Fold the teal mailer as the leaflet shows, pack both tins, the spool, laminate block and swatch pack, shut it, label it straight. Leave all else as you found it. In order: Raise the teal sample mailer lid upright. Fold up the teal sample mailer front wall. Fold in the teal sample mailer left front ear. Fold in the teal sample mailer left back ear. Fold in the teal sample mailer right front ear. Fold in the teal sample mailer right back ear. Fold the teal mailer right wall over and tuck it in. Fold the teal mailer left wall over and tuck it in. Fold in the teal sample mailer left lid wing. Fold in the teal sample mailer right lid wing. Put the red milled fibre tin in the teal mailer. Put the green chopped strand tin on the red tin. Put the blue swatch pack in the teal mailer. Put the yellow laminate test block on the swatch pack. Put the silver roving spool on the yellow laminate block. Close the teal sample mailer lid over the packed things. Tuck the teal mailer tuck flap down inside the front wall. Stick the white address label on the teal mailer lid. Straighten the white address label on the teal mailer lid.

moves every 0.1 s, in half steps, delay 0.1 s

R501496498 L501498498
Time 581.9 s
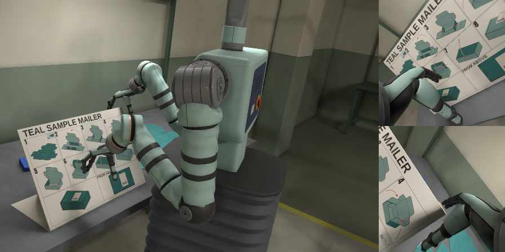C519 R448608579500600500406500533081t513490603i518589604m503590605e520615564 L448632501500600500594500467081t513510603i518411604m503411605e520619449

B499498501
B495492503
L503496503 B490483506
B485475510
R512498510 B481468513
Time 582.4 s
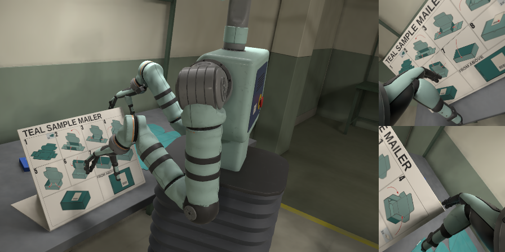C519 R451608581501600500405500531081t513490603i518589604m503590605e525615569 L453632504501600500595500469081t513510603i518411604m503411605e527619454

B477461515
B473455517
B470449519
B469446521
L503496503 B467443522
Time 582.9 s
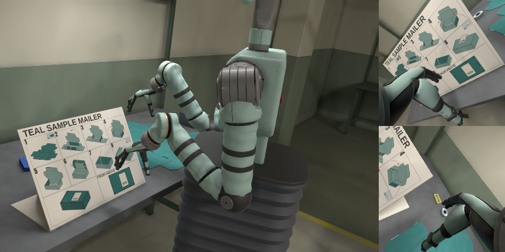C519 R470608596500600500403500525081t513490603i518589604m503590605e543615588 L477632518500600500597500475081t513510603i518411604m503411605e553619473

B466441522
B466441522
B467443522
B468446521
B470448520
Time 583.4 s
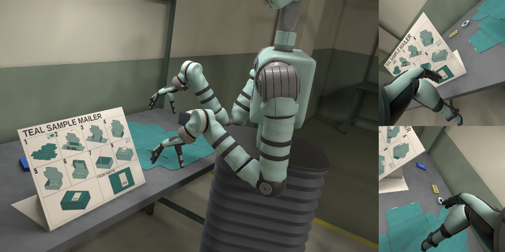C519 R490608616500600500401500516081t513490603i518589604m503590605e564615613 L503632538500600500599500484081t513510603i518411604m503411605e583619500

B473453518
B476459516
B479465514
B484473511
B489481507
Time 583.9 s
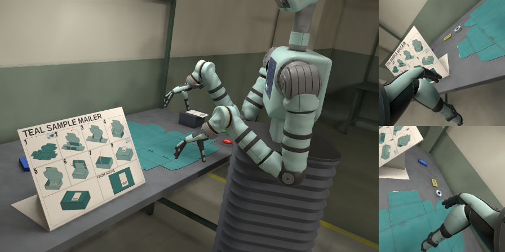C519 R502608629500600500401500511081t513490603i518589604m503590605e576615631 L521632553500600500599500489081t513510603i518411604m503411605e602619519

B493489504
hold
hold
hold
hold
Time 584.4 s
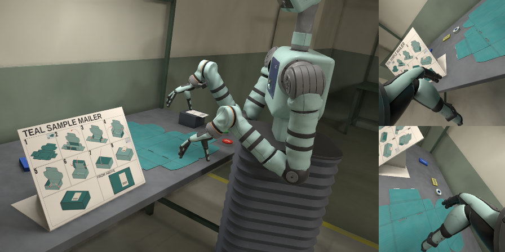C519 R503608630500600500400500510081t513490603i518589604m503590605e578615633 L522632554500600500600500490081t513510603i518411604m503411605e604619521

hold
hold
hold
hold
hold
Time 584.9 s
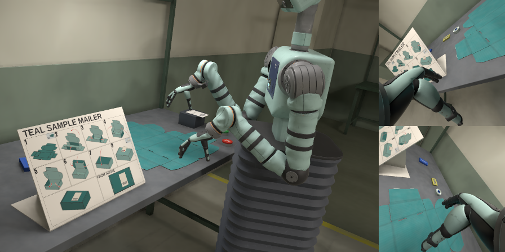C519 R503608631500600500400500510081t513490603i518589604m503590605e578615633 L522632555500600500600500490081t513510603i518411604m503411605e604619521

R486514535503512503500t500504501i500496501m500496500e502502559 L493502542500516500500t500496501i500504501m500504500e463504479
R472530573503526505500m500495500e504500619 L487508586500530500500m500505500e420506461
R469538589503530505500t500504501i500495501m500495500e506490629 L484512602500536500500t500496501i500505501m500505500e399502461
R468538591503530505500t500505500i500495500m500495500e510490587 L483512604502536501500t500495500i500505500m500505500e388494468
R467536588503528505500t500504501i500498500m500499500e510492547 L484510599503536500500t500495501i500502500m500501500e380482477
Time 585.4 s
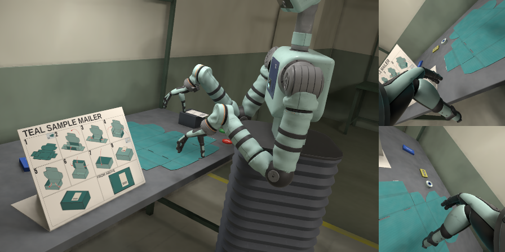C519 R496616648497600503405497530076t513495605i518583606m503584605e579614656 L518635575499600499594500466076t513505605i518417606m503416605e584620514

R469536583505528507500t500513501i500493501m500496500e507492538 L487510596501538498500t500486501i500507501m500504500e380472490
R470536582506530508500t500503500i500499500m500499500e505490538 L487510596503538500500t500497500i500501500m500501500e384466507
R470536585505530507500t500511501i500492501m500495500e497488534 L485510598503536500500t500490501i500507501m500505500e397462523
R469536586505530507500t500495499i500502499m500499500e491486529 L484510596503536500500t500506499i500498499m500501500e417464539
R469536586505530507500 L484510599503538500500
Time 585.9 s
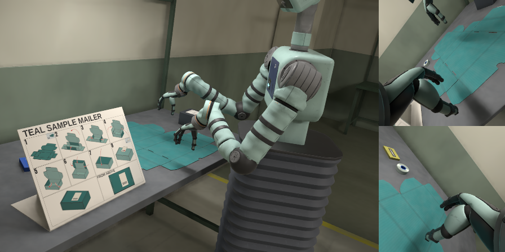C519 R487627672494600508417491555060t513505606i518576606m504580605e578611665 L514639602499600499577500436061t513495606i518423606m503421605e555611519

R469536586506530508500 L486510601503536500500t500507499
R469536586506530508500 L487510599503536500500m500499500
R469534583505530507500 L485508598503538500500
R470534582505530507500 L485508598503538500500
R469536583508530506500 L485510598503536500500e452428585
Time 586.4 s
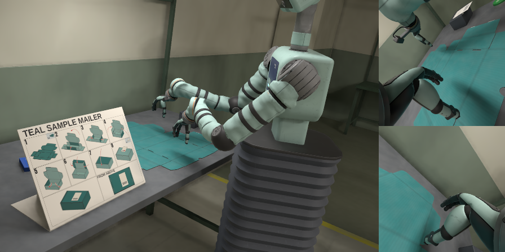C519 R477638696492599514437484576070t513498604i518580605m504580605e570606669 L509642630500600499550500414070t513502605i518420605m503419605e542599539

R471532578506526505500 L488508592503534500500e455414587
R482518545503516505500 L489500553503520503500e478442557
R497502513 Le492480519
L504494498
hold
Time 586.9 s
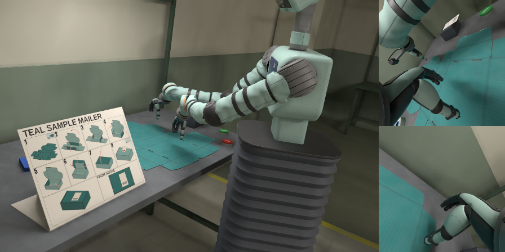C519 R473643707491598517448481583070t513498604i518580605m503580605e564601671 L507644643499600500536501407070t513502605i518420605m503419605e536587551

hold
hold
hold
R501494498 L503496500
hold
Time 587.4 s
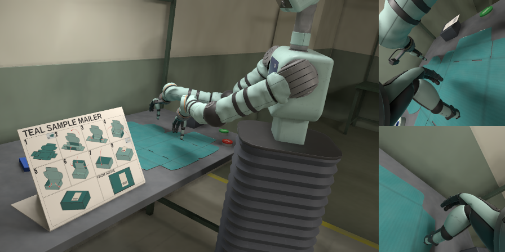C519 R473643707491598518447480583070t513498604i518580605m503580605e564601671 L507644643499600501536501407070t513502605i518420605m503419605e536587551

hold
hold
hold
Re497488516
R500496497e497476537
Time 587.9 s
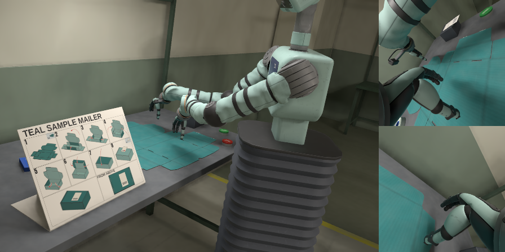C519 R473643707491598518447480583070t513498604i518580605m503580605e564600672 L507644643499600501536501407070t513502605i518420605m503419605e536587551

Re497468547
Re495462549
Re492458546
Re488454542
Re486452538
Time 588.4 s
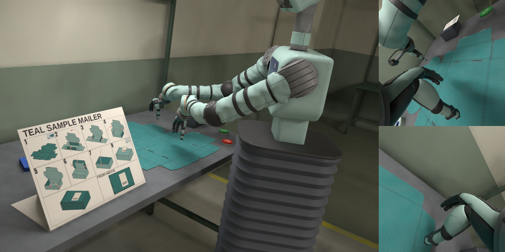C519 R473643707491598518448480583070t513498604i518580605m503580605e563590685 L507644643499600501536501407070t513502605i518420605m503419605e536587551

Re483450533
R503494500e485462521
hold
hold
hold
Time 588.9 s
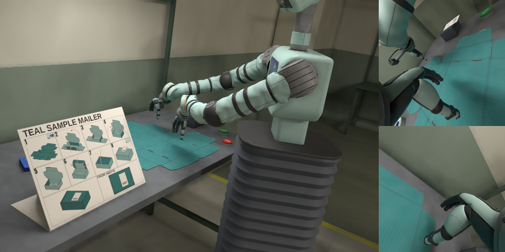C519 R473643707491598518448480583070t513498604i518580605m503580605e561583690 L507644643499600501536501407070t513502605i518420605m503419605e536587551

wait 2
Re497506503 Le496508499
R503494497e499512507 L503494497e491516498
Re499516510 Le488520495
Re499516510 Le487520497
Re500520513 Le487524497
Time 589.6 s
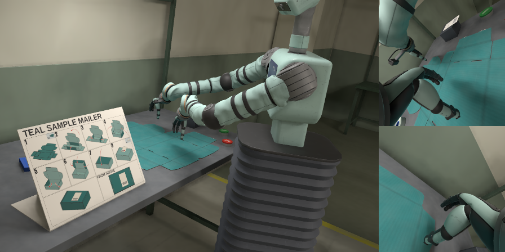C519 R473642707491598518447480583070t513498604i518580605m503580605e562586692 L507644643499600501536501407070t513502605i518420605m503419605e534591550

Re500524513 Le484526497
R501492498e498526514 L501494498e481528497
Re498528514 Le481530497
Re497528516 Le480532499
Re497528516 Le480532499
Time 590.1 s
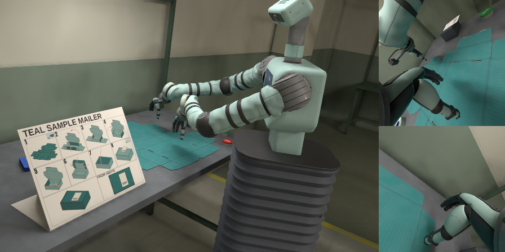C519 R473642707491598518447480583070t513498604i518580605m503580605e562593696 L507644643499600501536501407070t513502605i518420605m503419605e529600548

Re496528515 Le480532499
Re496528515 Le480532502
Re494530513 Le479532503
Re494530513 Le479532503
Re492528512 Le478532505
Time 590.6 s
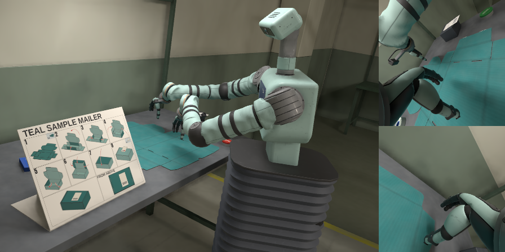C519 R473642707491598518447480583070t513498604i518580605m503580605e562601701 L507643643499600501536501407070t513502605i518420605m503419605e523609548

Re492528512 Le479532506
Re491528511 Le479532506
Re491528511 Le478530507
R501496498e491528511 L503498497e478528507
R503498497e491524508 Le481524507
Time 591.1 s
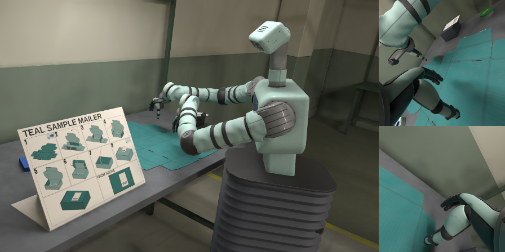C519 R473642707491598518447480583070t513498604i518580605m503580605e560609704 L507643643499600501536501407070t513502605i518420605m503419605e517618549

Re492518506 L501498498e486518507
Re492514504 Le489514507
R503498500
R503500500e493508499 L503500497e496508505
Le497506503
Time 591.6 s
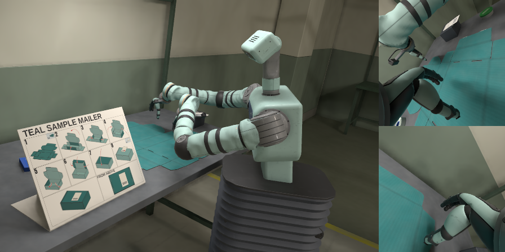C519 R473642707491598518447480583070t513498604i518580605m503580605e560612706 L507643643499600501536501407070t513502605i518420605m503419605e514622550

hold
R500496497
hold
hold
Ri500501500
Rt517505501i501508498m500504500
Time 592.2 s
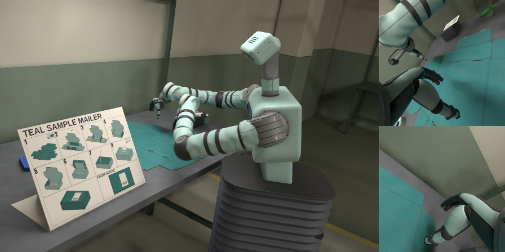C519 R473642707491598518447480583070t513498604i518580605m503580605e560612706 L507644643499600501536501407070t513502605i518420605m503419605e514622550

Rt539530495i502521492m500515499
Rt547554481i503529485m500533493
Rt530569465i503528482m500539484
Rt498564461m500531482
Rt484542474
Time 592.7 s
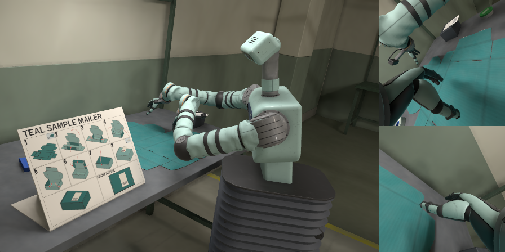C519 R473643707491598518447480583046t566557582i521613589m503618596e559612706 L507644643499600501536501407070t513502605i518420605m503419605e514622550

Rt486519487i501504496
Rt493506496i500494504m500498502
Rt500500501i499475510m500481512
Rt503496503i498458507m501459513
Rt504495504i498460498m501452503
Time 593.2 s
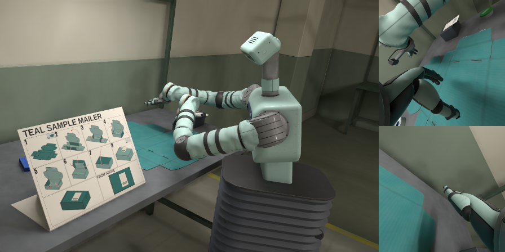C519 R473643707491598518447480583010t550585563i521601593m503615596e560612706 L507644643499600501536501407070t513502605i518420605m503419605e514622550

Ri499477495m500466496
Rt503498501
Rt501499501i500497498m500493497
hold
R500500506500504500500i500491495m500489494 L500498506501504498500
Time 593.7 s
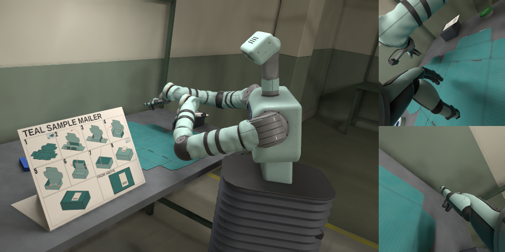C519 R473643707491598518447480583000t554581567i519569589m504572594e560612706 L507644643499600501536501407070t513502605i518420605m503419605e514622550

R486516538502514501500i500494496m500493495 L496504539500516497500e500472531
R473532569505524504500t499500500i500495496m500494496 L491508563498524499500e495448549
R469538583506530505500t498501500i500495497m500495497 L492504543500516500500e498462533
R472534576506528505500t498501499i500494497m500494496 L500498513e499488510
R488516539t501499500i500498500m500498500
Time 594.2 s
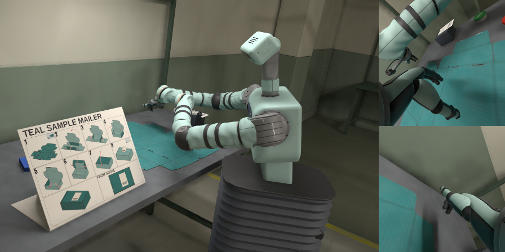C519 R467650722493597521464478591000t553581567i519559583m504561588e552615702 L505646653501600500524499403070t513502605i518420605m503419605e514615557

R499500510503504503500t502499500
L503496497
hold
hold
hold
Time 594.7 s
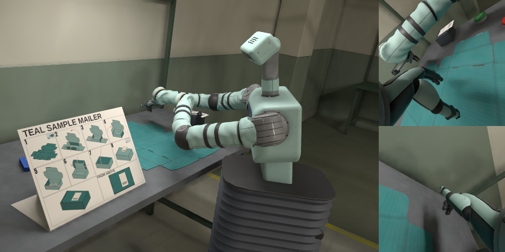C519 R466652726492597523469476592000t554580567i519558583m504560588e552615701 L506645652501600500524500403070t513502605i518420605m503419605e514615557

R503494497
L501496496
hold
R503496497 L503496497
hold
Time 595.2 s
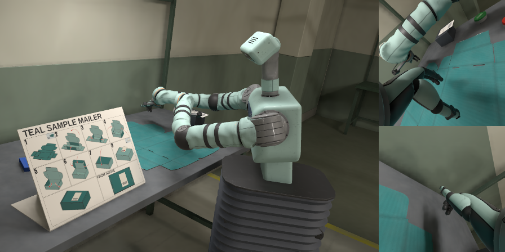C519 R466652726493597523468476592000t554580567i519558583m504560588e552615701 L505645652501600500524500403070t513502605i518420605m503419605e513615557

hold
R500506497 L501524498e498498499
R494520498500498500500 L500564503e497496497
R494520498 L499572502502498501500e501502498
R498508499 L500554500e503506500
L503536497e502502501
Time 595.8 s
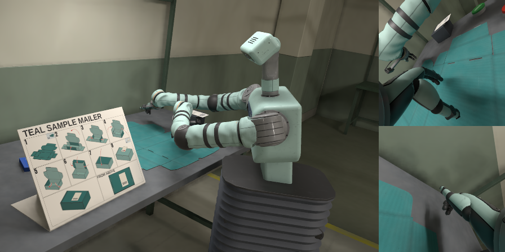C519 R464656726493597523468476592000t554580567i519558583m504560588e551616700 L505658653500600501525501403070t513502605i518420605m503419605e513615556

L503524497e500498503
L503514497e502498504
L503510497
L503512497
L503516497
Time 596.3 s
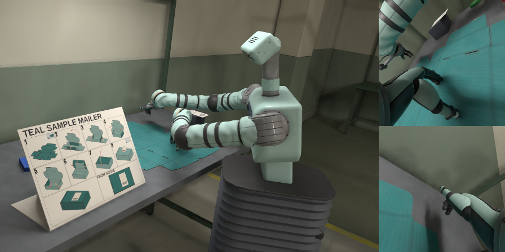C519 R465655726492597523468476592000t554580567i519558583m504560588e551616700 L505662653500600501525501403070t512502605i518420605m503419605e513614556

hold
L501516496m501500501
hold
Lt501499500
Lm501500502
R500522497 L501518496
R501562496 L501518496498500499500t501499500e500502503
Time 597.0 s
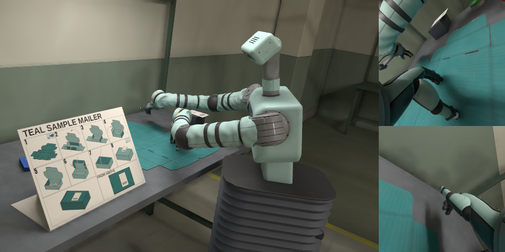C519 R465656726492597523468476592000t554580567i519558583m504560588e551617700 L505663653500600501525501403070t512503604i518420605m503419605e513614556

R504568493502500501500 Le500498503
R505542491 Lm501500502
R506518490504498501500
R509508487 Lt501498501
R509502487500500500500
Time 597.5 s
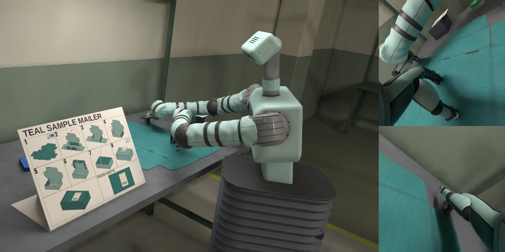C519 R466669723492596525467474591000t554580567i519558583m504560588e552622698 L505663653500600501525501403071t512503604i518420605m503420605e513613556

R509500487
R508498488490500497500
R506494492477500491500m500497499 Lt502498500
R504492495468502488500m500495498 Lm501499502
R503490497465502489500m500493498
